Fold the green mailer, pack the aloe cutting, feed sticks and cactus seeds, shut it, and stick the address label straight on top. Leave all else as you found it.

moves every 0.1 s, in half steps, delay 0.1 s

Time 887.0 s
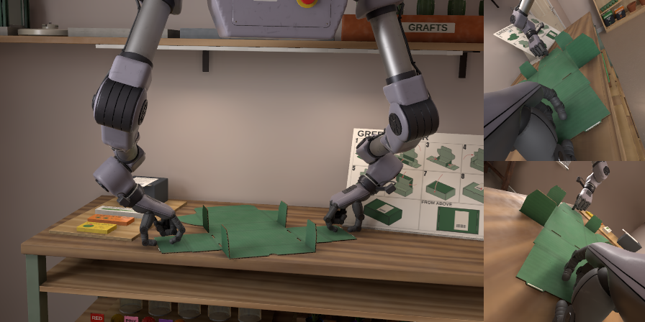C510 R572623669490599498401490487017t515523608i523568609m505544574r489540566l473538559e599537608 L455623635510599504406510469018t515477608i523431610m505457574r489460566l473462560e442529567

R487502494 L511502500t500499501
R490494493 L506494501
R492484494 L506484501498500499500t500498501
R490472498502500496500t501503499 L508472501498502504500t500496499
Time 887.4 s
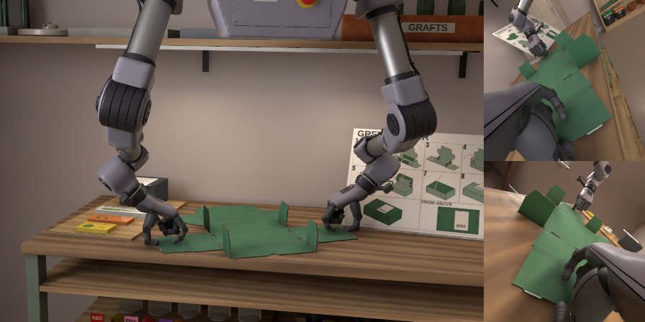C510 R571623669490600498401490487019t515522609i523568609m505544574r489540566l473538559e599537606 L456623635509600503406510468020t515479610i523431610m505457574r489460566l473462560e443529566

R486466498501500487500 L514466504497502512500t501495498
R477466492502500481500t501504499 L522464505494500519500t501494498
R471466491503502475500t502506498 L529466509491498525500t501492497
R467470490504502471500 L533470510490498526500
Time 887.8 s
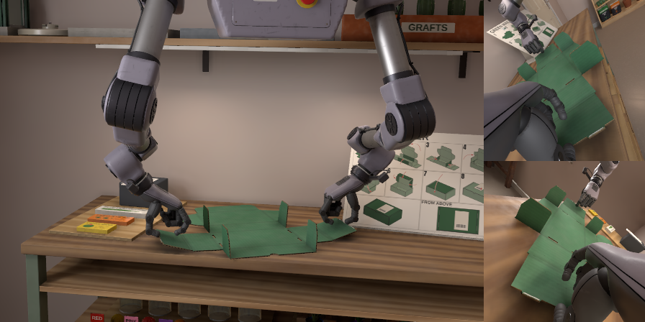C510 R569616668502600500401502487021t514520610i523568609m505544574r489540566l473538559e591537599 L458616636498600500405498469022t515481610i523431610m505457574r489460566l473462560e453529563

R465474491503502473500t502508497 L535472509491500525500t501489496
R466478489500502485500t502509496 L535478509495500515500t501488496
R470484489t502510496 L531486509498500505500t501488496
R480494491498500499500t502510497 L520494505t501488496
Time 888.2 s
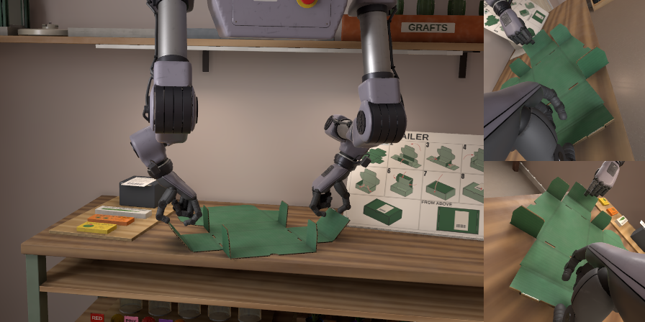C510 R563610667517598503402517488020t515521608i523568609m505544574r489540566l473538559e576538595 L464610637484599495406483469020t515479608i523431610m505457574r489460566l473462560e472530565

Rt502510497
R507512499498500504500 L491512496499500497500
R524522504499500508500 L475522491501500494500t501496501
R530530507497500516500t501505500 L468530488505500485500
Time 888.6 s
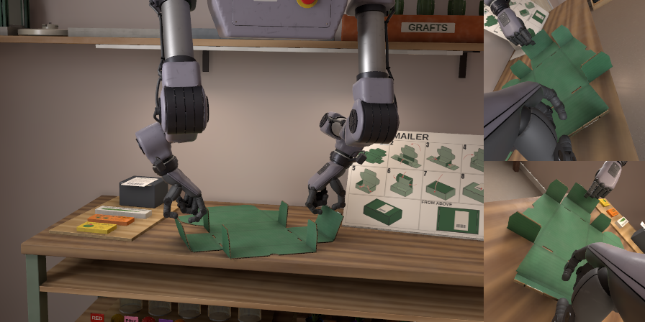C510 R563609667517599502402517487014t516526605i523568609m505544574r489540566l473538559e576538595 L464609638484599495406483469012t516471604i523431610m505457574r489460566l473462560e471530565

R528528506497500525500t500504501 L470526489509500475500t500498504
R518500508497488527500t500504502 L479498502508498473500t500498504
R504468511496478523500t500504502 L494464517506498476500t500498504
R475442522496484518500t500500503 L512440536506500483500t499501502
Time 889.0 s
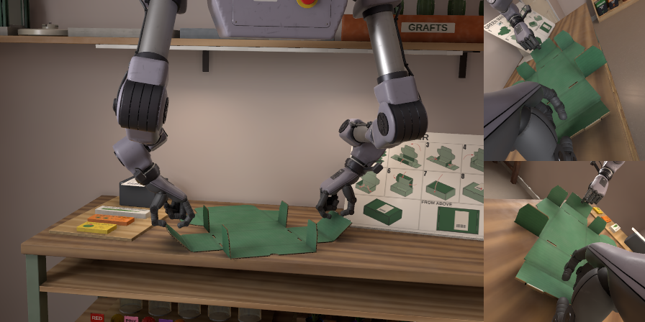C510 R568611669500600500402500480011t517529606i523568609m505544574r489540566l473538559e595538602 L459611637500600500405500469012t516471607i523431610m505457574r489460566l473462560e447528562

R446430524494494517500t499495502 L531432549505500485500t499504501
R428436529496498514500 L545438562506502487500t499504500
R419446534497498512500 L550448570505502489500
R415454539500496511500 L550456575504504491500t500502500
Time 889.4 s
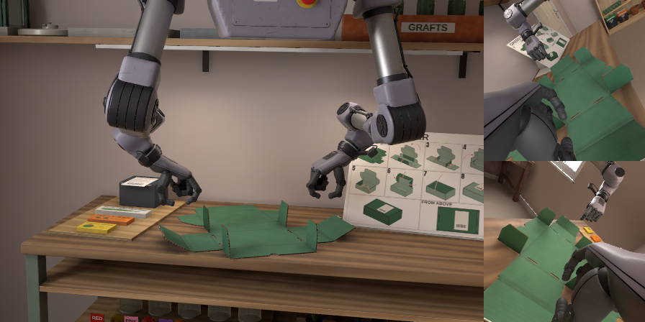C510 R557599673490599498404490475014t516526608i523568609m505544574r489540566l473538559e590539606 L465598647510599504405510469015t516474608i523431610m505457574r489460566l473462560e449530565

R416458537500496509500t500499500 L550460575503504493500
R431466531499498506500 L541468560502502495500
R453478521498498504500 L528480541502502496500
R474490508 L515490520
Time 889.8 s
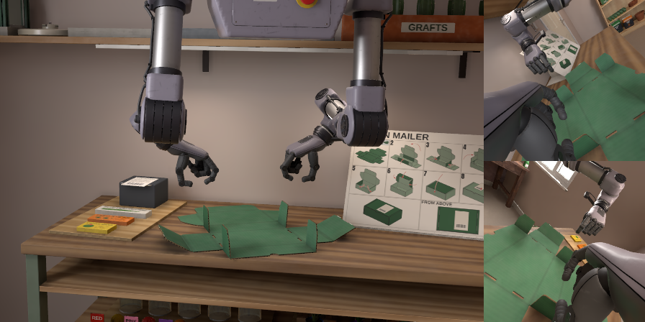C510 R539589682484599497405483473016t516525608i523568609m505544574r489540566l473538559e569543614 L476589663516599506405517472017t515476608i523431610m505457574r489460566l473462560e464538580

R490496502
R500500500
hold
hold
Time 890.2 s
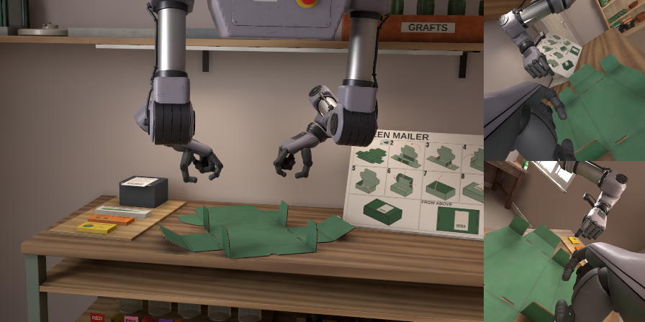C510 R537588682483598496405483472016t516525608i523568609m505544574r489540566l473538559e567543614 L477588665516598506405517473017t515476608i523431610m505457574r489460566l473462560e465539581

L500500500t500502504i500496506m500500504
Lt499512512i501485514m500498521
Lt500522516i502472515m500477542
Lt500527511i502472508m500445544
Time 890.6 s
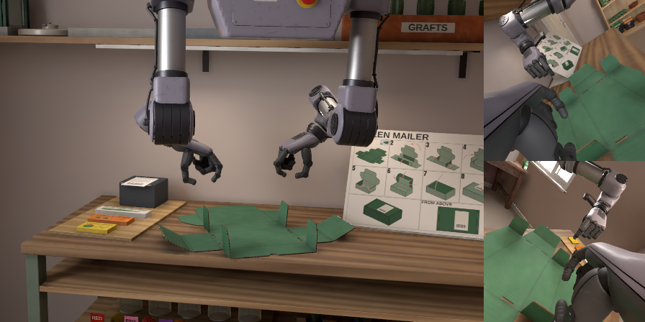C510 R537588682483598496405483472016t516525608i523568609m505544574r489540566l473538559e567543615 L477588665516598506405517473037t515487620i524415624m505454597r489460566l473462560e465539581

Lt500525503i502479501m500446529
Lm500460508
Lt500508498m500482500
hold
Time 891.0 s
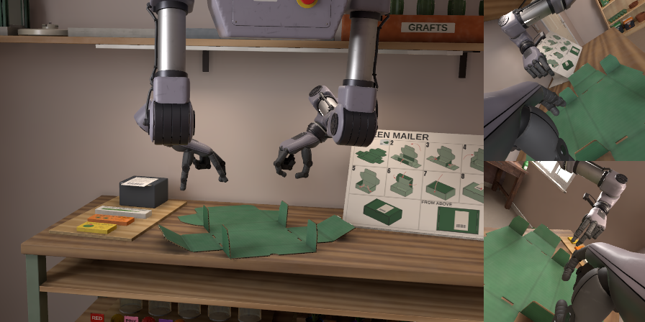C510 R537588682483598496405483472016t516525608i523568609m505544574r489540566l473538559e567543614 L477588665516598506405517473096t515511623i526395625m505397625r489460566l473462560e465539581

hold
Rt500499501i500501502
Rt499496507i500507509m500500508
Rt499484514i501520515m500510530
Rt499472515i503531513m500538547
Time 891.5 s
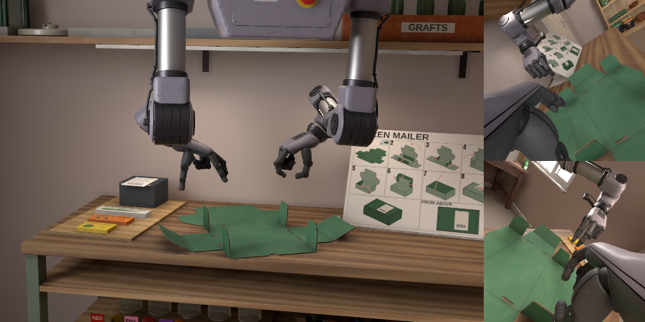C510 R537588682483598496405483472021t515522612i523573616m505543579r489540566l473538559e567543614 L477588665516598506405517473096t515512623i526395625m505394625r489460566l473462560e465539581

Rt500470508i502527505m500560540
Rt501480501i501514500m500545521
Rt501490498i501506499m500526503
Rm500511500
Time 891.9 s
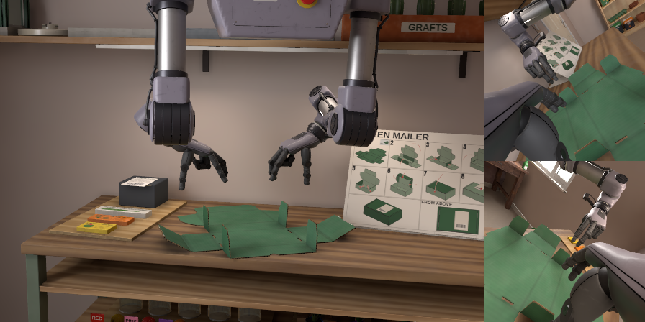C510 R537588682483598496405483472092t515492624i526603625m505595626r489540566l473538559e567543614 L477588665516598506405517473096t515512623i526395625m505394625r489460566l473462560e465539581

Rm500508499
hold
hold
hold
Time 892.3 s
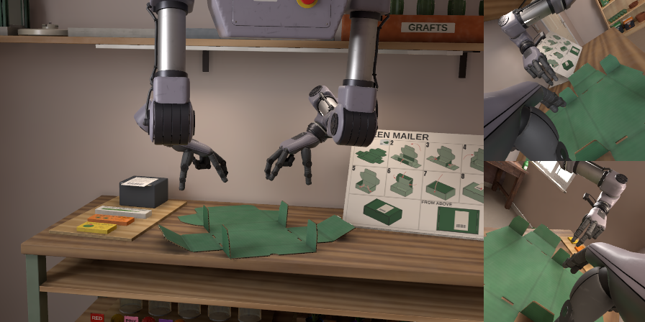C510 R537588682483598496405483472096t515488623i526604625m505606625r489540566l473538559e567543614 L477588665516598506405517473096t515512623i526395625m505394625r489460566l473462560e465539581

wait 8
R500504500t500501500i500499500m500498500 L502504501t500493502i500501501m500501500
R500510500t500504501i500495500m500495500 L502510501t500490502i500505501m500504500
R498516499t500507501i499493500m500492500 L504516502t500487501i499508501m500508500
R498518499t500509501i499491500m500490500 L504518502t500488500i499510500m500510500
R498516499t500511501i499491500m500489501 L504518502t500490500i499510500m500511500
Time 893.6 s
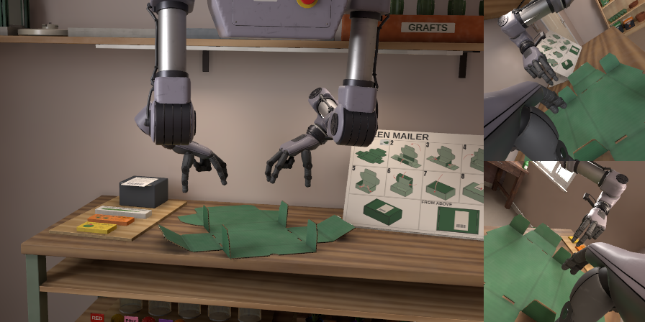C510 R536591682483598496405483472090t515493624i525597625m505600625r489540566l473538559e567543615 L478591665516598506405517473085t515501625i525402626m505400625r489460566l473462560e466539582

R498516499t500511500i499490500m500489500 L504516502t500490500i499510500m500511500
R497518501t500511500i499489500m500489500 L504516500t500490500i499510500m500511500
R497518501t500511500i499489500m500489500 L503518499t500489500i499511500m500511500
R498518499t500511500i499489500m500489500 L502518501t500489500i499510500m500511500
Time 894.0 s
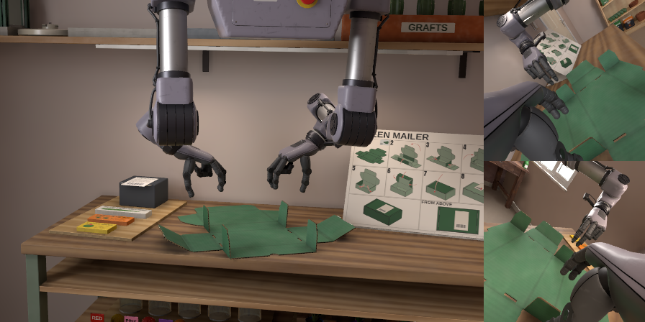C510 R536594682483598496405483472067t515505624i524586626m505588625r489540566l473538559e567543615 L479594665516598506405517473062t515490624i524414626m505412625r489460566l473462560e467539582

R496518498t500511500i499489500m500489500 L504518502t500490500i499510500m500511500
R496520498t500510500m500489500 L504520502t500492500i499510500m500511500
R496522498t500510500i500495500m500495500 L504522500t500498500i499506500m500505500
R496522500t500503500i500496500m500495500 L504522502t500498500i500505500m500505500
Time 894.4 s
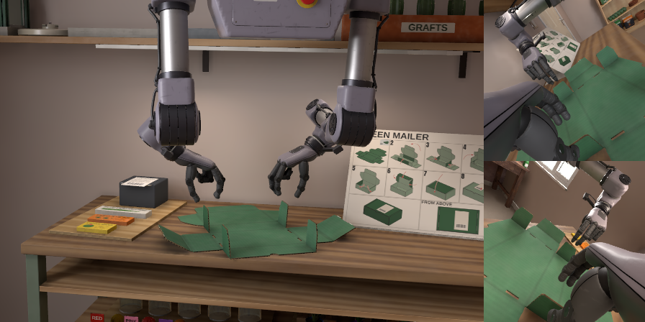C510 R535599682483598496405483472038t515519625i523572626m505573625r489540566l473538559e566543615 L479599666516598506405517473035t515477625i523428626m505427625r489460566l473462560e468539584

R496522500t500503500 L504522502t500497499i500503499m500502499
R496522498t500502499i500497499 L504522502t501490498i500506499m500505499r500500498l500500498
R496520498t500510498i500494499m500495499r500500498l500500498 L504520502t500501500i500501500m500501500r500501500l500501500
R496518498t499500500i500499500m500499500r500499500l500500501 L504520502t500496500i500502500m500502500r500500499l500500499
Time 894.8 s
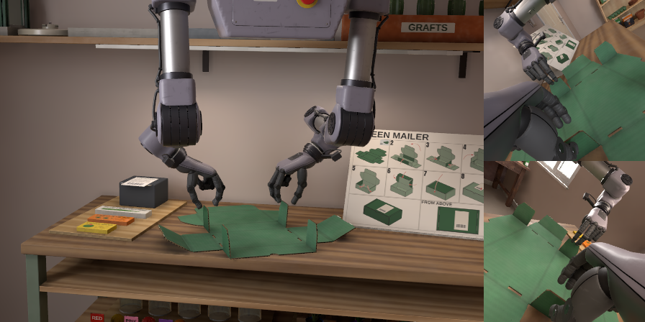C510 R534604682483598496405483472030t516524624i522568625m505569625r489540566l473538559e566543616 L480604666516598506405517473024t515471623i522434625m505431625r489460565l473462559e469540585

R497516501t500504499i500499500m500498499r500500499l500500499 L504518502t499504501i500497500m500500501r500500501l500500501
R497514501t500497501i500503501m500502501r500500501l500500501 L502514501
R498512499i500502500m500502500 L502510501
R498506499i500502500
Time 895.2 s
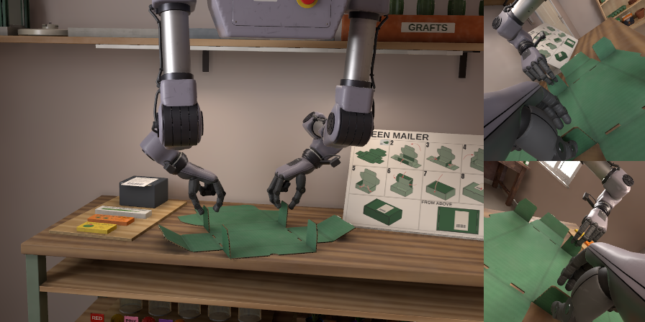C510 R534608682483598496405483472026t515527624i522568625m505568625r489540566l473538559e565543617 L481608666516598506405517473028t515474624i522431625m505431626r489460566l473463559e469540586

Lt500501500
Rt500502500i500498500m500498500 L500500500t500498500i500501500m500502500
Rt500505500i500496500m500496500 Lt500495500i500504500m500506500
Rt500505500i500496500m500496500
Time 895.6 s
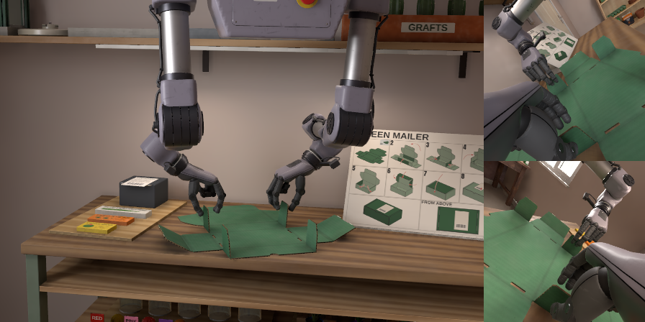C510 R534608682483598496405483472025t515527624i522567625m505567625r489540566l473538559e565543617 L481608666516598506405517473025t515473624i522432625m505434626r489460566l473463559e469540586

Rt500505500i500495500m500496500 Lt500495500i500504500m500506500
Rt500504500i500495500m500496500 Lt500496500i500504500m500506500
Rt500504500i500495500m500496500 Lt500496500i500504500m500506500
Rt500504500i500495500m500496500 Lt500496500i500504500m500506499
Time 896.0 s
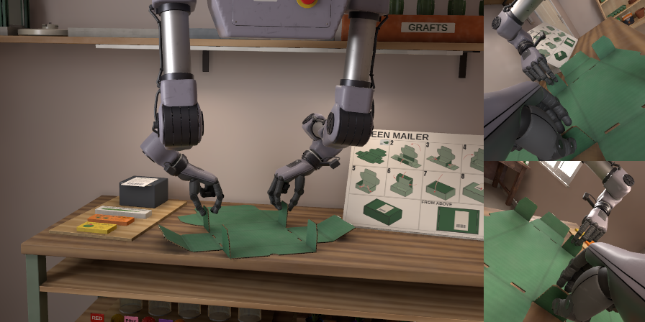C510 R534608682483598496405483472014t515533624i522561625m505562625r489540566l473538559e565543617 L481608666516598506405517473014t515468624i522437625m505441626r489460566l473463559e469540586

Rt500504500i500495500m500496500 Lt500496500i500504500m500506499
Rt500504500i500495500m500496500 Lt500495500i500504500m500505500
Rt500504500i500495500m500495500 Lt500495500i500504500m500505500
Rt500505500i499495500m500495500 Lt500495500i500504500m500503500
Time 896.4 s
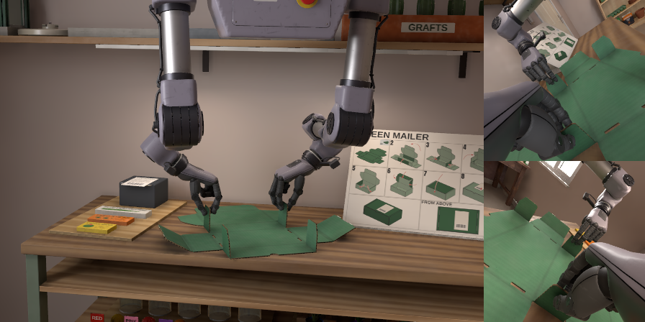C510 R534608682483598496405483472004t515537625i521555625m505557625r489540566l473538559e565543617 L481608666516598506405517473004t515463625i521442625m505447626r489460566l473463559e469540586

Rt500505500i500495500m500495500 Lt500500499i500505500m500500499
Rt500500499i500499500m500495500 Lt500501499i500505500m500500499
Rt500507498i500495498m500498499 Li500505500
Rt502520492i499490495m500493495r500500497l500500498 Lt502486496i500504498m500506497r500500499l500500499
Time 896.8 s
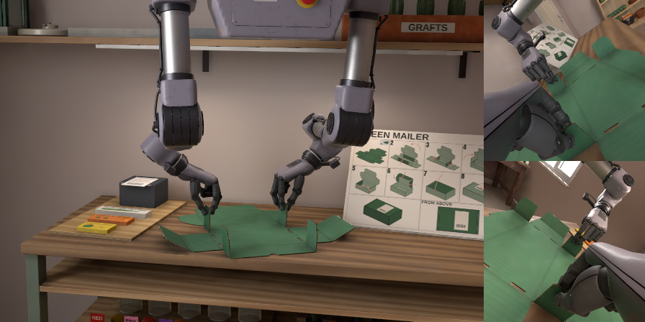C510 R534608682483598496405483472000t515538625i521553626m505553626r489540566l473538559e565543617 L481608666516598506405517473002t515464624i521447625m505447625r489460566l473463559e469540586

Rt504531486i499485493m500489493 Lt503474490i499509495m500512494r500500497l500500498
Rt505532484i499483492m500487492r500500497l500500497 Lt504466485i499513493m500515492l500500497
Rr500500497 Lt504470486i499514493m500516491r500500497
Rr500500497l500500498 Lr500500497l500500498
Rr500500497l500500498 Lm500517490l500500498
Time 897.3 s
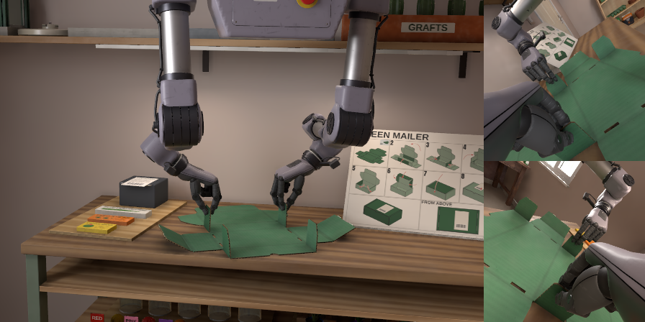C510 R534608682483599496405483472000t515541624i521553625m505553624r489540562l473538556e565543617 L481608666516599506405517473000t514459624i521447625m505447625r489460562l473462556e469540586

Rr500500497l500500498 Lr500500497l500500498
R500500500 L501500503
R505500498500508500500i499482492r500501497l500501498 L501500512500506500500r500499497l500499498
R511500494500516500500 L503500523500514500500
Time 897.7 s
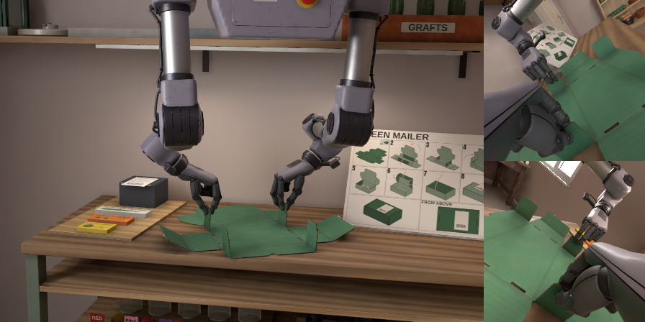C510 R534608682483598497405483473000t515541624i521553625m505553625r489540559l473538554e565543617 L481608666516599506405517473000t514460624i521447625m505448625r489460559l473462554e469540587

R512500492502518501500 L505500528500518500500
R510500492502518501500r500501499l500501498 L506498527502518501500r500499498l500499498
R508500488510514502500 L504500511510510502500
R507500485520508505500 L505500494519500502500
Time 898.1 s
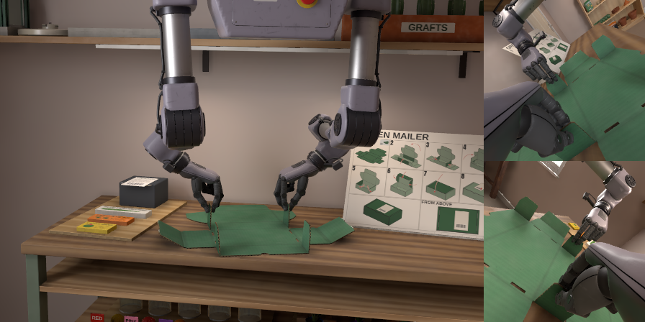C510 R536608680482598503402483486000t515541624i521553626m505553625r488542556l472539552e570542609 L482608672516598508402517486000t514460624i521448624m505448625r488458556l472461552e470542595

R503504479526504505500 L505502480525496503500
R503502479531506503500 L503502479531494503500
R502502477535506505500 L503502479535492505500
R503504473537506506500 L503504475537492506500
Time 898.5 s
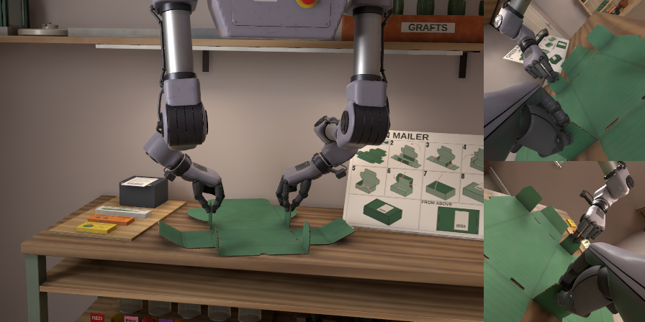C510 R537608677479595525403482486000t514541624i521552625m505554625r488542556l472539551e571538596 L482608669513595530403518486000t514460624i521448624m505447625r488458556l472461551e472538582

R505506474540506505500 L505506474539494506500
R503510473537506506500 L503508473537494506500
R502512472533506504500 L505510474533494504500t506471486i499513494m500518489r500499500l500499499
R503514473529506504500t507529485m500485491r500501500l500501499 L505514474529494504500
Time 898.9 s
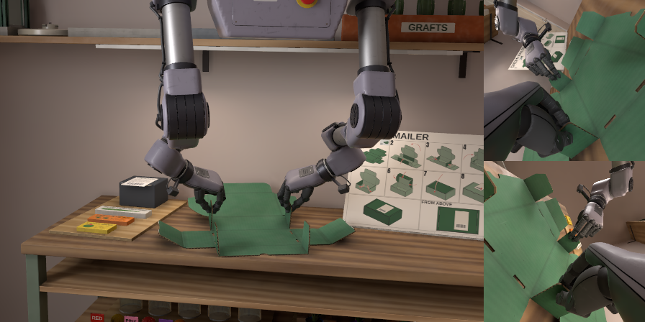C510 R537608674478583551403482486000t513542624i521552626m505554625r488542556l472539551e574533584 L483608666507583556402517486000t513459624i521448624m505447626r488458556l472461551e473533569

R503516473516504503500 L503516473516496503500
R506516472504500500500 L503516473
R504520471496498498500 L502520470496500498500
R505524469493498497500t506529485m500485492 L503524469492502499500t507470485m500517491
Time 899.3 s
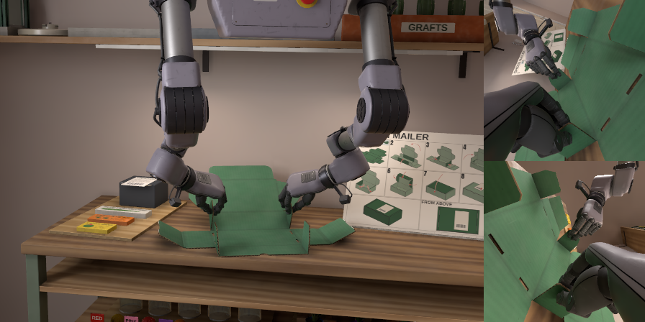C510 R538608670478579558403482486000t513542623i521553626m505555625r488543556l472540550e576530579 L484608662505578562403518486000t512459623i521448624m505447626r488457556l472460550e472530565

R504528471489498495500 L502526470488502501500
R503530475486498492500 L503528475483502503500
R503530479484498491500 L503530479482502505500
R501528483484498491500 L502528486482502505500
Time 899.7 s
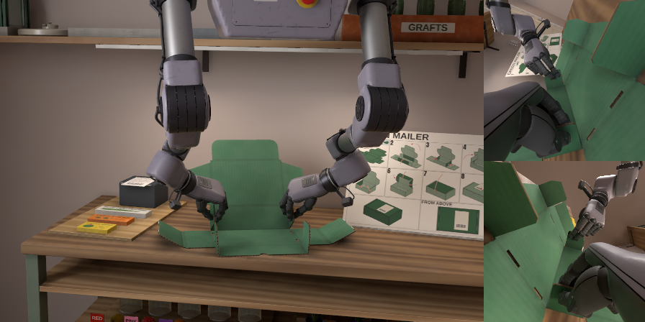C510 R539612664481584551402485487000t511543623i521554626m505555625r488543556l472540550e574530578 L484612656504584555402514486000t511457623i521446625m505446626r488457556l472460550e475530564

R501528487488498492500 L503526488485502504500t507473487m500518490
R500526491490498493500 L501524492489502504500t505479491i499512495m500514493
R500524496494498493500 L502518496t501493497i500504498m500505498
R497520501497498492500 L499506502t499500500i500500499m500499500
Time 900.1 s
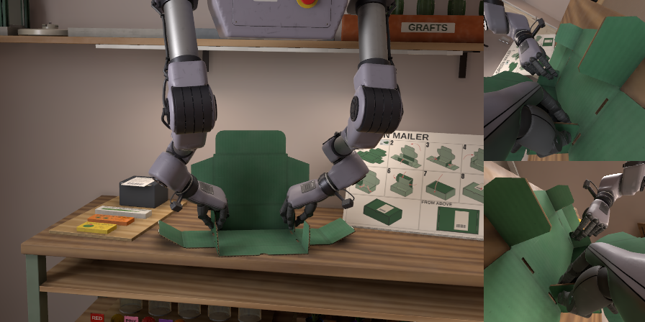C510 R539616661484587546402489486000t512543623i521554626m505555625r488543556l472540550e571530579 L485616653503587549402511486000t511458623i521445625m505446626r488457556l472460550e477530565

R497516501 L498484499t499500500i500499500
L498462495t500500499m500499500
L500448480t500500499i500499500
L500444465503500499500t500502499i500498499m500498499
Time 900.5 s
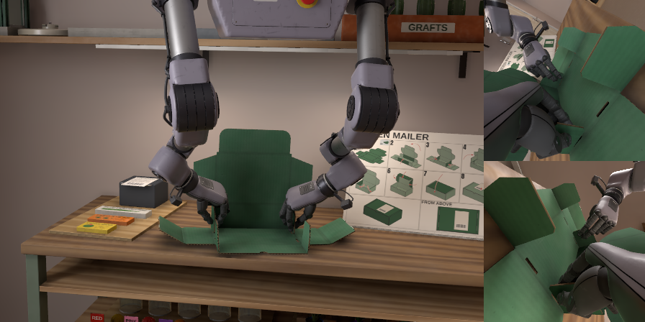C510 R539617661485587547401491486000t512543623i521554626m505554624r488543555l472540550e570530579 L485609651503588548402511486001t511460623i521444625m505443627r488457556l472460550e479527562

L504462443509498500500t501507501i501494500m500492499r500501503l500501503
L508486423512498497500t503512501i501491500m500489498r500501505l500501504
L510498410515498496500t503512502i501490501m500490500r500501505l500501504
L507498411516498498500t503508501i501494500m500495500r500501506l500501505
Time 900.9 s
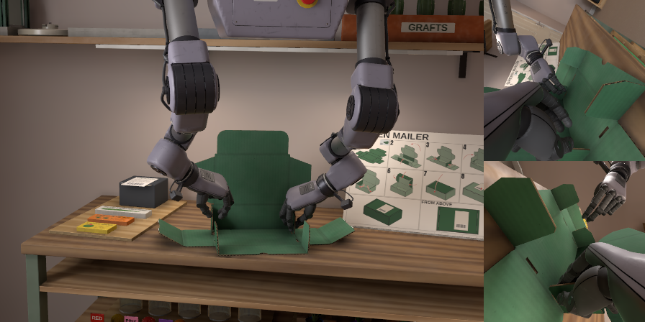C510 R539617661486587547401491486000t512542623i521554626m505554624r488544556l472540550e570530579 L487604636504583555402514486021t513470624i522435625m505434625r488458560l473461554e477516547

L508498409516498498500r500501505l500501504
L508500414515498496500r500501504l500501504
L505500430512498497500
L505500450509500500500
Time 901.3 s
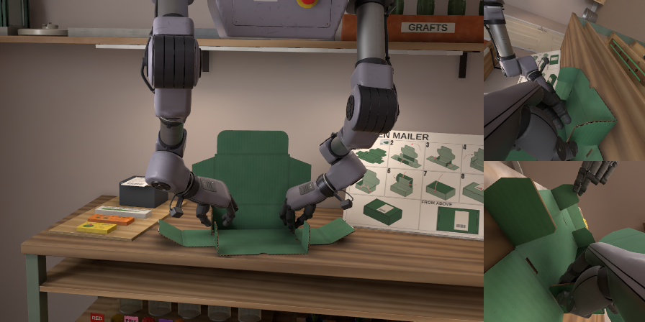C510 R539617661486587547401492486000t512542623i521554626m505554624r488544556l472540550e570530579 L488603618503577564402517485027t515474624i522433625m505432626r489460565l473462559e469504537

L504500477
L501500494501500498500
hold
hold
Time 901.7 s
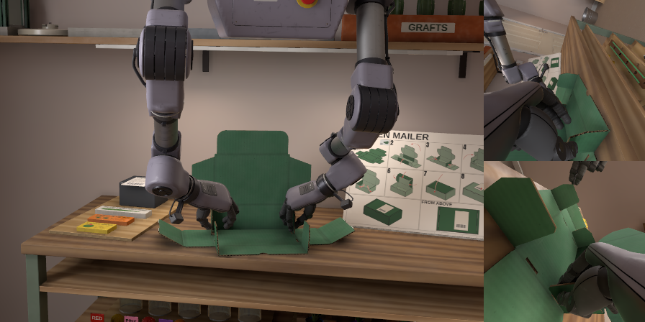C510 R539617661486587547401492486000t512542623i521554626m505554624r488544556l472540550e570530578 L489603615504576565403517486027t515474624i522433625m505432625r489460565l473462559e467503536

L502522521500502500500m500501500
L502540536t500498500m500502500
L500528529t500495500i500504500m500505500
L499510508m500505500
